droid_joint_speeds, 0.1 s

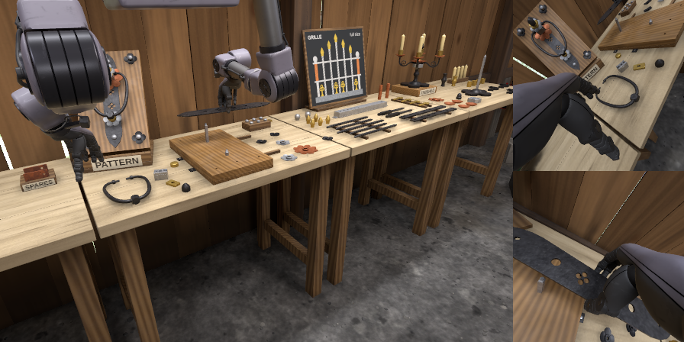R joints -7 12 107 7 -62 14, 451 -331 982, 2 7 -100, 99 -15 1, 52, tips 16 13 125, 23 80 126, 5 80 126, -14 81 121, -34 73 109. L joints -55 1 137 22 -51 -37, 159 221 974, 0 0 -100, -88 48 0, 96, tips 15 12 123, 26 -105 124, 5 -106 125, -16 -106 122, -40 -102 103. Torso joints 663. Base. Camera -742 254 1323, 77 -47 -43, -53 -85 -3

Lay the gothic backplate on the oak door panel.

[-0.09, 0.14, 0.20, 0.45, -0.08, -0.54, 0.62, 0.000, 0.000, 0.000, 0.000, 0.000, 0.000, 0.000, 0.000, 0.000, 0.000, 0.000, 0.000, 0.000, 0.000, 0.000, -0.01, 0.01, 0.00, 0.00, 0.01, 0.01, 0.00, 0.000, 0.000, 0.000, 0.000, 0.000, 0.000, 0.000, 0.000, 0.000, 0.000, 0.000, 0.000, 0.000, 0.000, 0.000, 0.000, 0.000, 0.000, 0.00]
